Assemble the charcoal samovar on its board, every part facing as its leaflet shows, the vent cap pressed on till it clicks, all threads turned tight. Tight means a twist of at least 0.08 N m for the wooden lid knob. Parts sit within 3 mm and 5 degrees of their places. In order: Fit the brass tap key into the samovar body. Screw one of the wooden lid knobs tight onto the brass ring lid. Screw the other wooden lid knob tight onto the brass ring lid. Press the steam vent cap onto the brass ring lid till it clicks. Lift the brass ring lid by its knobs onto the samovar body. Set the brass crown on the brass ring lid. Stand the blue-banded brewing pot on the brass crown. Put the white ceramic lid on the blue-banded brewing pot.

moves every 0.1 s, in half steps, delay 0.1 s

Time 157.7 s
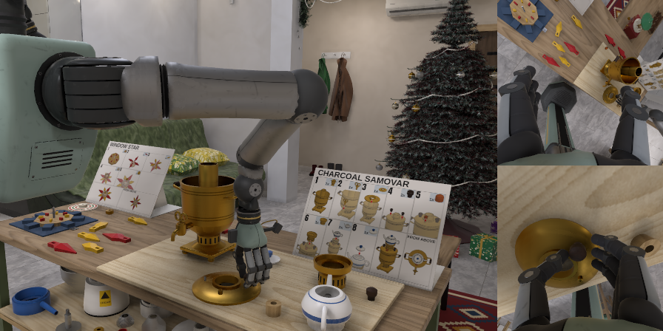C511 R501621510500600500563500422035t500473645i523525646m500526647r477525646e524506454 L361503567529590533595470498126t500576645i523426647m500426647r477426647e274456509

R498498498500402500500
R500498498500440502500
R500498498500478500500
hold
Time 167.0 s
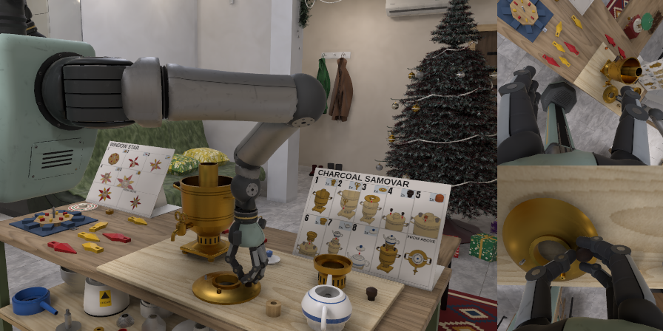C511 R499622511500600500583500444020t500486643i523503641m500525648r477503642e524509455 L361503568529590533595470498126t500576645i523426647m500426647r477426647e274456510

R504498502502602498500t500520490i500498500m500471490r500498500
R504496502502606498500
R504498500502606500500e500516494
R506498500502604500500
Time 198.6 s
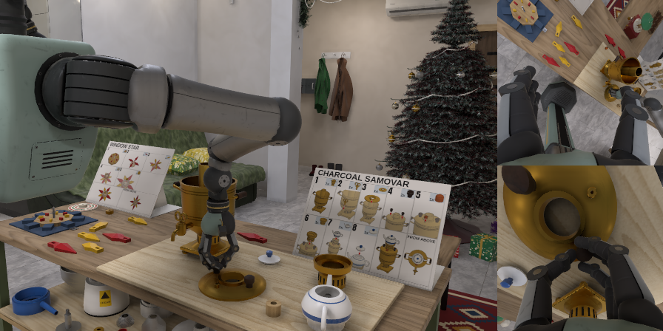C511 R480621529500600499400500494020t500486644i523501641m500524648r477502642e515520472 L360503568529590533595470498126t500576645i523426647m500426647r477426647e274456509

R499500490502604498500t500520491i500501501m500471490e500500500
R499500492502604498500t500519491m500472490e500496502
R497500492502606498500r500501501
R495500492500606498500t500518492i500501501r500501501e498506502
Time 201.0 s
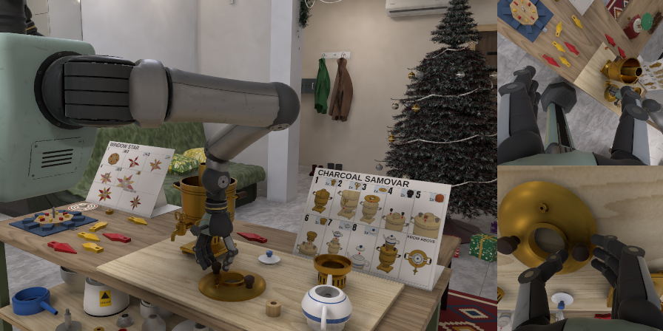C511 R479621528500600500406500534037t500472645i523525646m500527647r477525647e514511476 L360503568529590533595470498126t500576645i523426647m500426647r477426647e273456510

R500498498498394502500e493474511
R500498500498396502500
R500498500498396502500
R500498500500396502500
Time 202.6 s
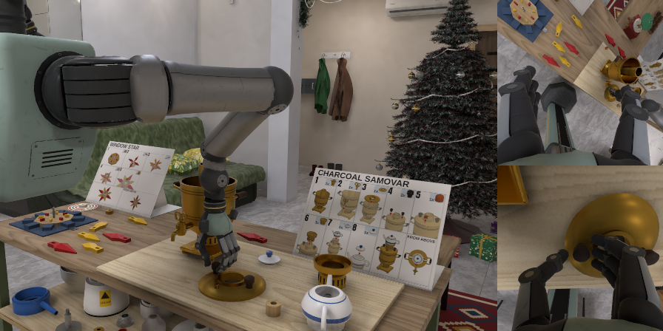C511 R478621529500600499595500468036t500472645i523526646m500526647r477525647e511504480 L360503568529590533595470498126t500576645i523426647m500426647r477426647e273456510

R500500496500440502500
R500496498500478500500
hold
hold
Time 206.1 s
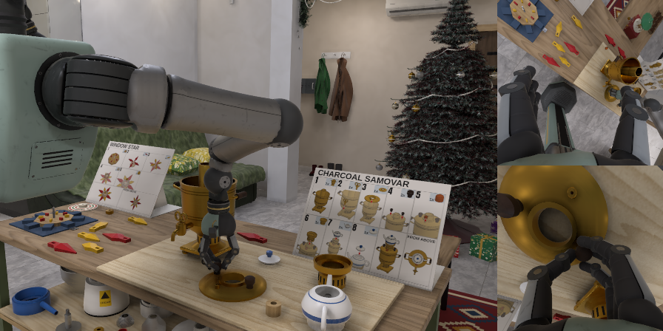C511 R481621528499600500403500523021t500486645i523505643m500524648r477504643e516520470 L360503568529590533595470498126t500576645i523426647m500426647r477426647e274456510

R497500492500606498500e498500504
R495500492502604498500t500518492m500476493e500500500
R493500493502604498500e498496506
R493500493500606498500e498496506
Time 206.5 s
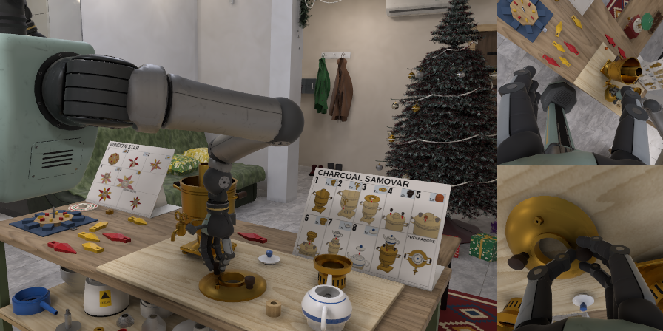C511 R480621526500600500449500586021t500486645i523504643m500524648r477503643e516520470 L360503568529590533595470498126t500576645i523426647m500426647r477426647e274456510

R490500495500604498500t500516493m500476492e496506506
R490500497500598498500t500512495m500481495e495500508
R494500500500560500500t500504499m500493499e495490512
R498500502500522500500t500499500m500499500
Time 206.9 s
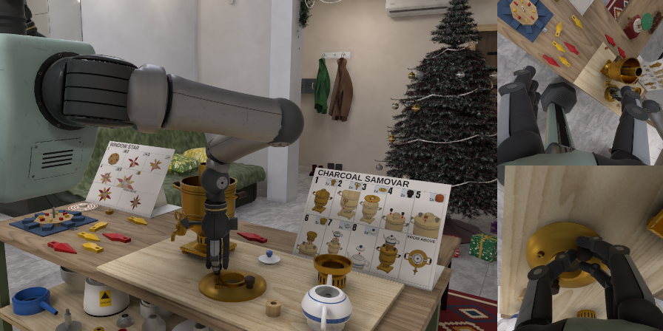C511 R479621526500600500518500598021t500486645i523504643m500525648r477503643e516519471 L361503568529590533595470498126t500576645i523426647m500426647r477426647e274456510

R498500502i500501500m500501500r500501500
R500500504t500499499i500502500r500502500
R500498504m500501499
R502498504500498500500t500498499i500504500m500503499r500504500
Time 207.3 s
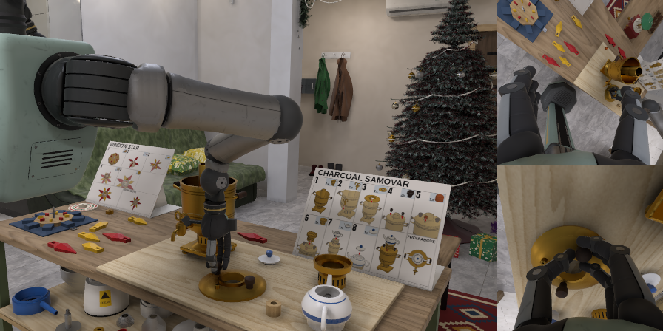C511 R479621526500600500523500597025t500483645i523505643m500526648r477504643e515519472 L360503568529590533595470498126t500576645i523426647m500426647r477426647e274456510

R502498502500484500500t500494500i500511502m500505500r500511502
R502498500500466500500t500489500i500516503m500507500r500517503
R502498498500436502500t500489499i500515503m500504499r500516503
R502498496498408502500t500494500i500511502m500501499r500511502
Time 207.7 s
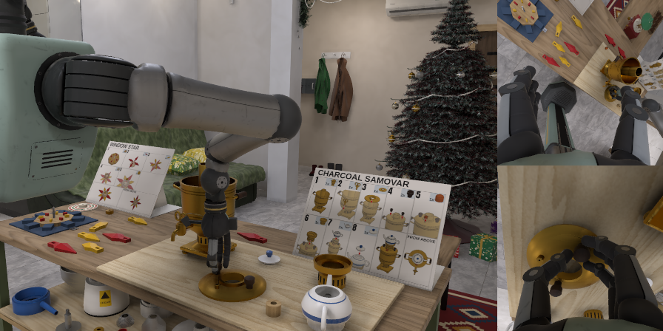C511 R479621527500600500503500600038t500476645i523517645m500531648r477517645e515517472 L360503568529590533595470498126t500576645i523426647m500426647r477426647e274456510

R502498496498398502500t500498500m500498499r500506501e497478510
R502498500500396502500m500497500
R502498500500396502500t500501500m500497500e495472514
R502498500498396500500m500497500r500501500
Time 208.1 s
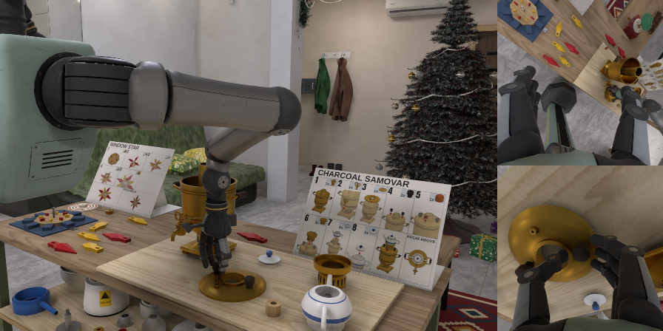C511 R479621527500600500441500581041t500472645i523524646m500530647r477524646e515514474 L360503568529590533595470498126t500576645i523426647m500426647r477426647e274456510

R502498500498396500500i500501500m500497500
R500498498498394502500m500497500
R500498500500396502500e493476513
R500500500500396502500
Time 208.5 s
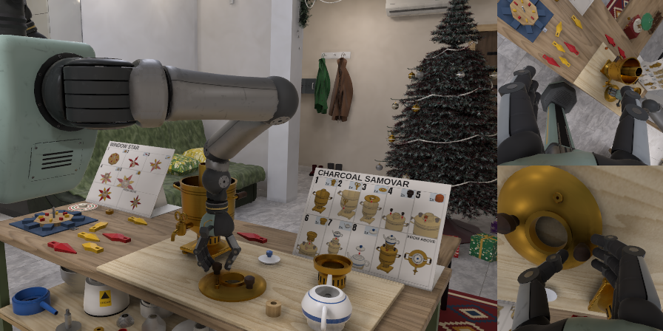C511 R479621528500600499400500505036t500472645i523525646m500527647r477525646e513507477 L360503568529590533595470498126t500576645i523426647m500426647r477426647e274456510

R500498500498396502500
R500498498498394500500e495492508
R498498500500396500500
R498500498498396502500e500504502
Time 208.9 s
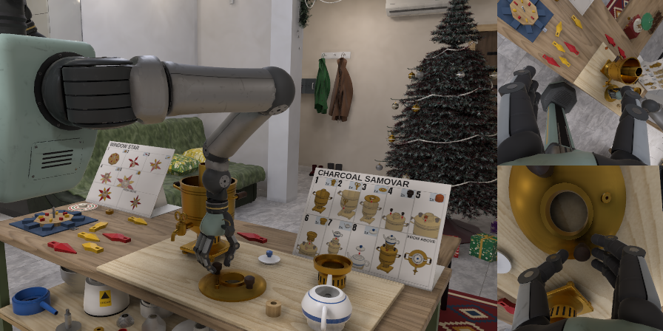C511 R479621528500600500420500440036t500472645i523525646m500526647r477525646e512504479 L360503568529590533595470498126t500576645i523426647m500426647r477426647e274456510

R498498498498394502500e498506502
R498500498498394502500e502508500
R498500498500394502500
R498498496500396500500e498500502
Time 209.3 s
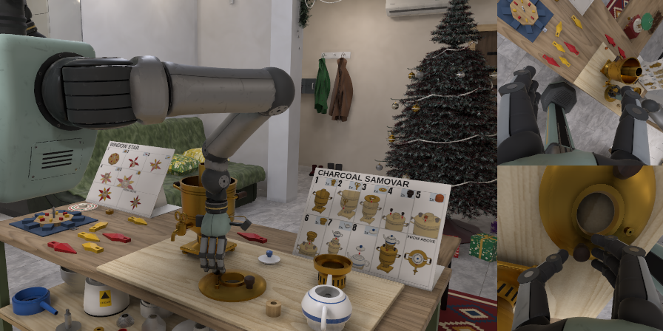C511 R479621528500600499486499401036t500472645i523525646m500526647r477525646e512505479 L360503568529590533595470498126t500576645i523426647m500426647r477426647e274456510

R498496498498394500500
R498500496498396502500e500506500
R500500498498396502500
R500498496498394502500e502506498
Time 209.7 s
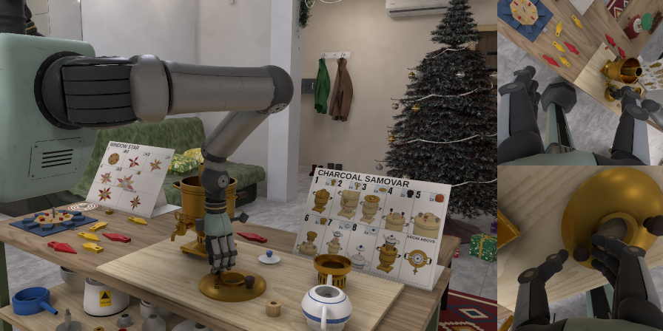C511 R478621528500600499567500426036t500472645i523525646m500526647r477525646e512504479 L360503568529590533595469498126t500576645i523426647m500426647r477426647e274456509

R500496496500394502500
R500500494500404502500e502496498
R498500496500438500500
R500498498500478500500
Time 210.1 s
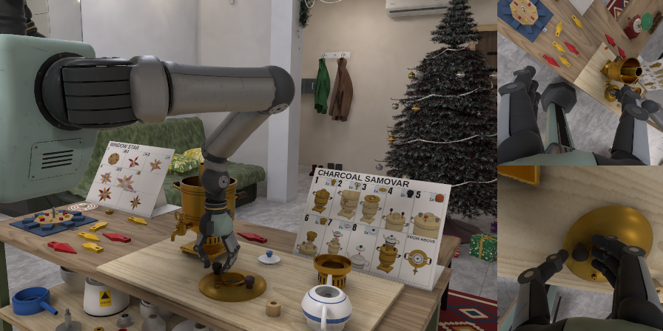C511 R478621528500600500599500485036t500472645i523525646m500526647r477525646e512504479 L360503568529590533595470498126t500576645i523426647m500426647r477426647e274456510

hold
hold
hold
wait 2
Rt500503500i500497500m500497500r500497500
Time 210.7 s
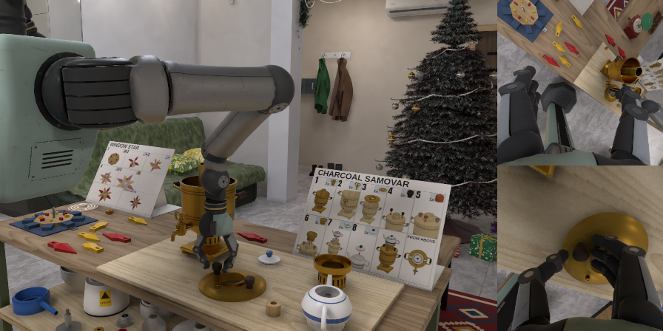C511 R478621528500600500600500494036t500472645i523525646m500526647r477525646e512503479 L360503568529590533595470498126t500576645i523426647m500426647r477426647e274456510

R504500496t500507500i500494500m500493500r500494500
R502500496t500510500i500491500m500490500r500490500
Rt500511500i500489500m500489500r500489500
R496498498t500502499i500500499m500499500r500500499
R496498498t500512495i500498498m500494497r500498498
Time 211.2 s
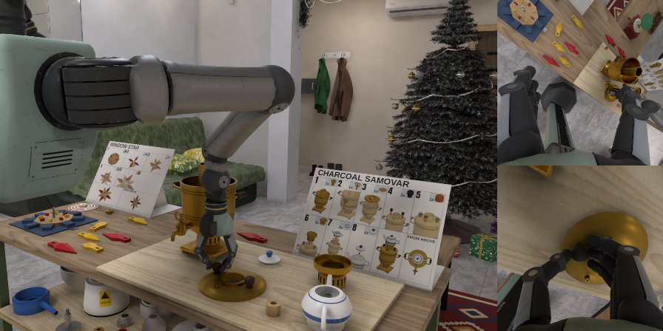C511 R479621528500600500600500494023t500479645i523517646m500520647r477517647e512503479 L360503568529590533595470498126t500576645i523426647m500426647r477426647e274456510

R496500498t500521489i500494496m500487494r500493496
R496500500500502500500t500525487i500490496m500483493r500490496
R498498500500516500500t500522489m500482493
R500496498500534500500t500521490i500493498m500477492r500493498
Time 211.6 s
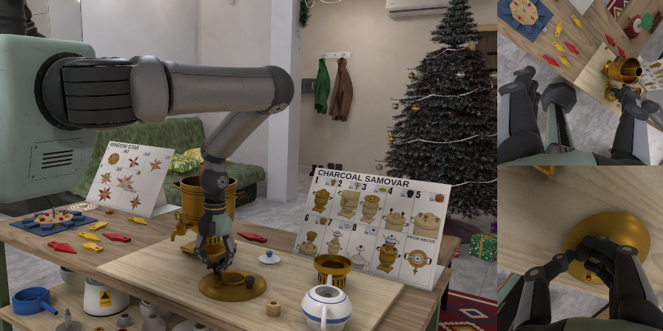C511 R478621528500600500600500492021t500485642i523510642m500523647r477509643e511504480 L360503568529590533595470498126t500576645i523426647m500426647r477426647e274456510

R502498500502564500500m500475491
R502500500502590500500t500519491i500497500m500474491
R504500500502602500500t500520491i500498500m500473491r500498500
R504500500502606498500
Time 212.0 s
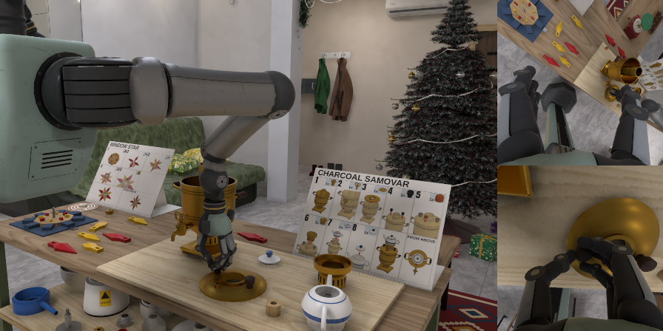C511 R478621528500600500587500451020t500486642i523505641m500524647r477504641e512507478 L360503568529590533595469498126t500576645i523426647m500426647r477426647e274456510

R506498500502606498500
R506498499502604500500
R504498496504604500500t500521490i500498500m500471490r500499500
R504498496504606498500
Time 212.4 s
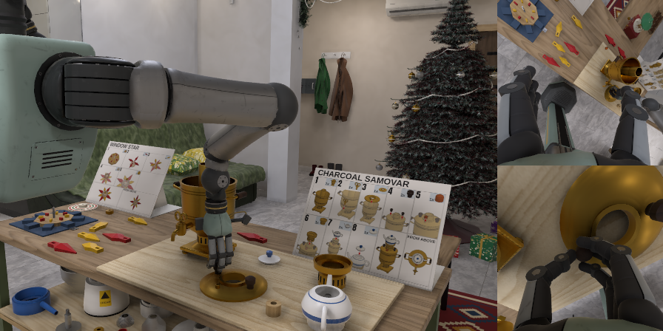C511 R479621529500600499517499401020t500486643i523504641m500524647r477503641e514515475 L360503568529590533595470498126t500576645i523426647m500426647r477426647e274456510

R504498496502604498500e503516492
R504500496502604498500
R504500494502604498500i500499500m500470490r500498500
R503500492502604498500
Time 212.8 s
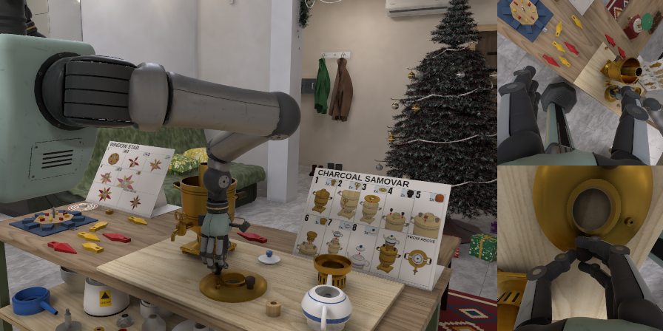C511 R480621529500600499450499414020t500486643i523502641m500524647r477502641e515518473 L360503568529590533595470498126t500576645i523426647m500426647r477426647e274456510

R501498492502604498500e502504494
R501498492504606498500e502494498
R499500492504606498500
R499500492502606498500e502502496
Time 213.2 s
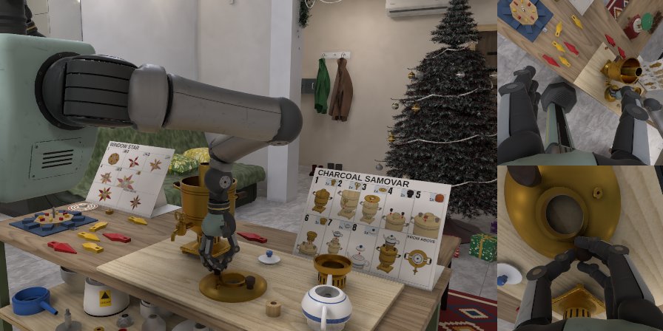C511 R481621528500600500401499485020t500486644i523501641m500524648r477501641e516520470 L360503568529590533595470498126t500576645i523426647m500426647r477426647e274456510

R497498492500604498500e500496502
R497500492500604498500t500520490r500501500e500504498
R495500494502606496500t500520491i500501501e498500504
R495498494502604496500t500519491
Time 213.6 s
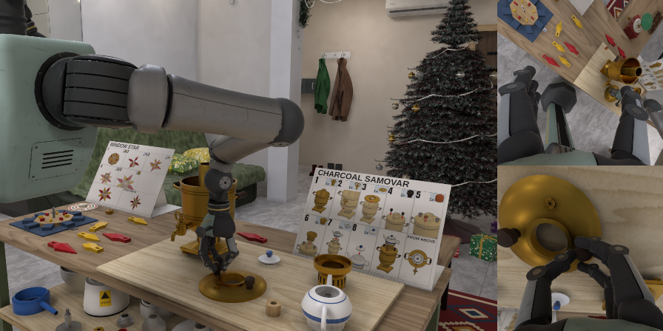C511 R481621527499600499414499551020t500486644i523501641m500524648r477501641e516520470 L360503568529590533595470498126t500576645i523426647m500426647r477426647e274456510

R494500496500604498500e498496506
R494500496500604498500m500472490e495496510
R494500498500606498500e495502508
R494500500502598498500t500514494m500480494e495496510
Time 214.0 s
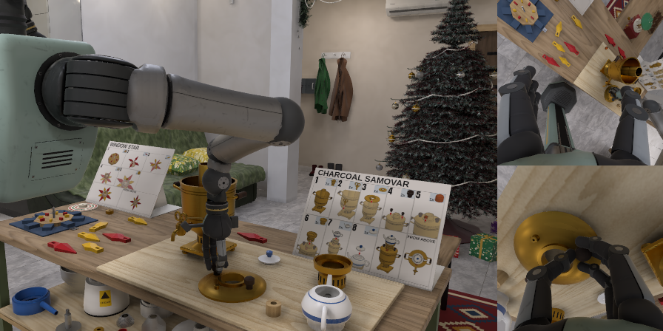C511 R480621526500600500485500599021t500485644i523502642m500523648r477501641e516520470 L360503568529590533595470498126t500576645i523426647m500426647r477426647e274456510

R496500502500564498500t500505498m500493498
R498500504500524500500t500499500m500500501
R500500504i500501500m500501500r500501500
R502500504i500502500m500501500r500502500
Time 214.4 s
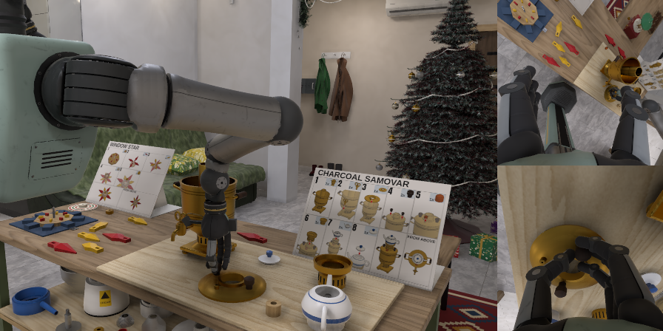C511 R479621526500600500523500597024t500483645i523502642m500524648r477501641e516519471 L360503568529590533595470498126t500576645i523426647m500426647r477426647e274456510

R502498504t500500499m500501499
R500498504500496500500t500498499i500504500m500503499r500504500
R500498502500484500500t500494499i500511502m500505499r500512502
R502498500500464500500t500490500i500518504m500507500r500518504
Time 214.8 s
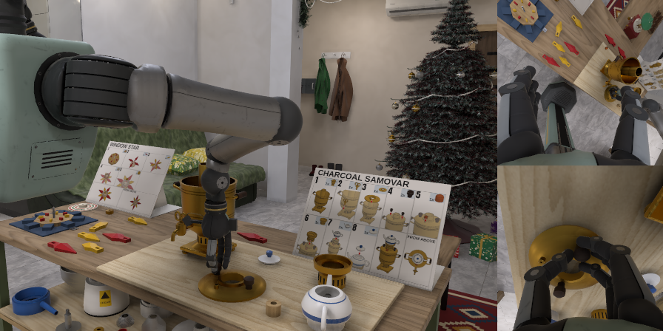C511 R479621527500600500522500598027t500481645i523504642m500525647r477503641e515519472 L360503568529590533595470498126t500576645i523426647m500426647r477426647e274456510

R502498498500434500500t500490500i500517504m500504500r500517504
R502498496498408502500t500495500m500500499r500512503e497480510
R502498496498398502500t500499500i500506501m500498499r500507502
R502500498500396502500m500497499e497476510
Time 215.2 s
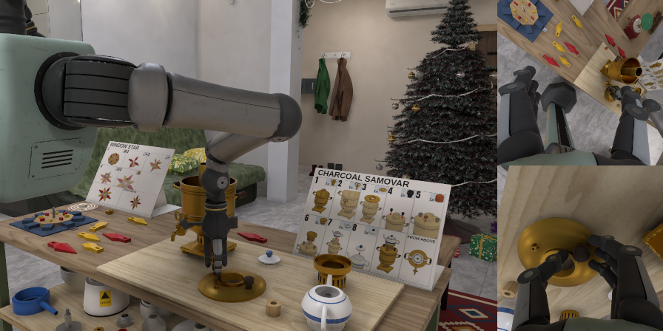C511 R479621527500600499467501594040t500472644i523523646m500530647r477523646e515516473 L360503568529590533595470498126t500576645i523426647m500426647r477426647e274456510

R502500498500394502500i500502500m500497500
R502498498498396500500m500497500r500501500
R500498498498396500500e493474513
R502498498498394502500
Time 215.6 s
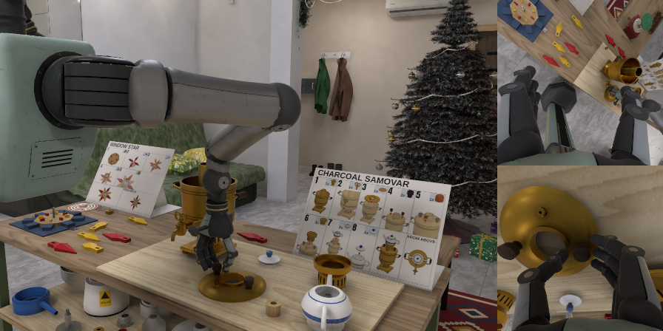C511 R480622527500600500415500552037t500472644i523525646m500527646r477525647e515512475 L360503568529590533595470498126t500576645i523426647m500426647r477426647e274456510

R502498498498396502500
R502498500500394502500e493472513
R500498500500394502500
R500498498498396500500e498496506
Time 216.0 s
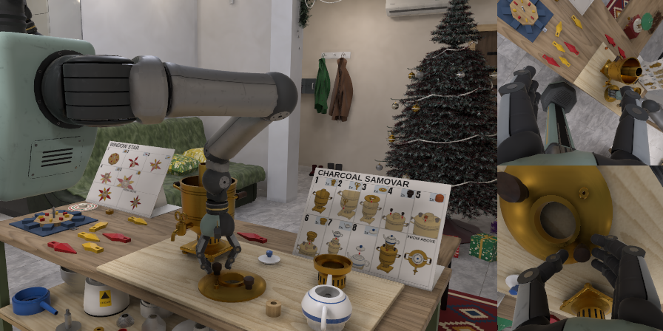C511 R480622527500600500406500465036t500472644i523525646m500526646r477525646e513505478 L360503568529590533595470498126t500576645i523426647m500426647r477426647e274456510

R500498498498396500500
R500500498498396502500e500502502
R500498500498394502500
R498500498498394502500e500504500 Le502496504
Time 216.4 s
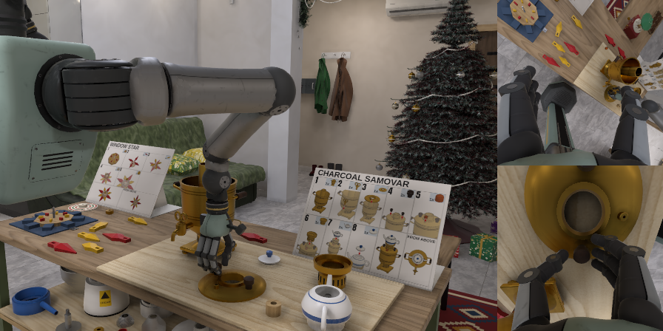C511 R480621528500600499459499409036t500472644i523525646m500526646r477525646e512504479 L360503568529590533595470498126t500576645i523426647m500426647r477426647e274456509

R498498498500396502500
R500498498500396502500e502506498 Le502498504
R498498498498394500500
R498500498498394500500e500506500 Le502498502
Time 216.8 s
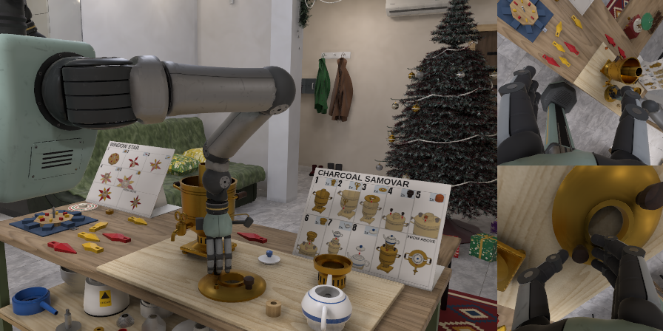C511 R479621528500600500536500407036t500472644i523525646m500526646r477525646e512504479 L360503568529590533595470498126t500576645i523426647m500426647r477426647e274456510

R498498498500396502500
R500500496498396502500e502502500
R500498498498396502500
R500498498498402502500e496494506
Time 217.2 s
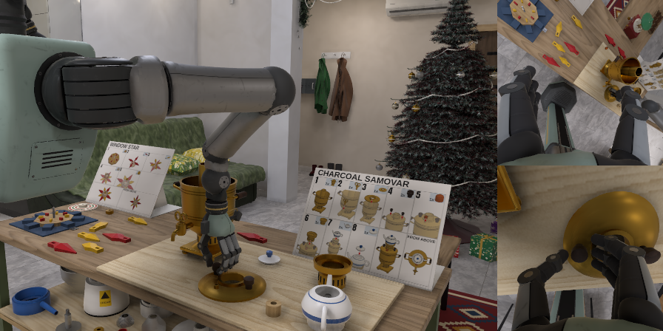C511 R479621528500600500587500450036t500472644i523525646m500526646r477525646e512504478 L360503568529590533595470498126t500576645i523426647m500426647r477426647e274456510

R500498498500438500500
R500498496500478500500
hold
R500500498500500500500
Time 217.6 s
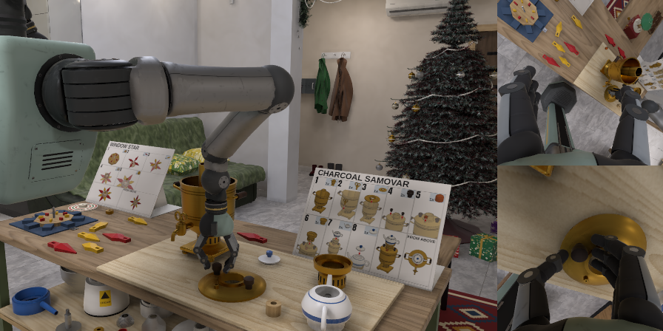C511 R479621528500600499600500496036t500472644i523525646m500526646r477525646e512503479 L360503568529590533595469498126t500576645i523426647m500426647r477426647e274456509

R500500498
hold
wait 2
R500498496t500503500i500497500m500497500r500497500
R498496496t500506500i500494500m500494500r500493500
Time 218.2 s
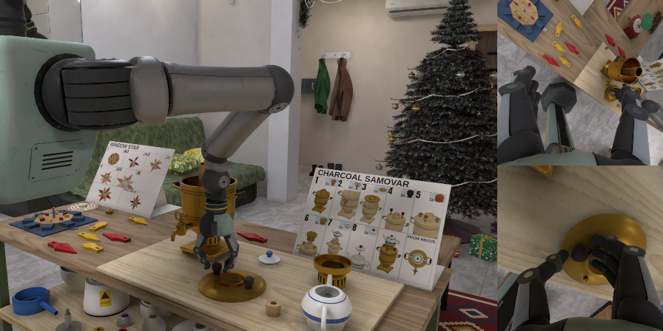C511 R479621528500600499600500496036t500472644i523525646m500526646r477525646e512503479 L360503568529590533595470498126t500576645i523426647m500426647r477426647e274456509

Rt500509500i500491500m500491500r500490500
R496498498t500511500i500489500m500489500r500489500
R496500498t500509500i500496500m500494500r500495500
R494500498t500498500i500495500m500501500r500496500
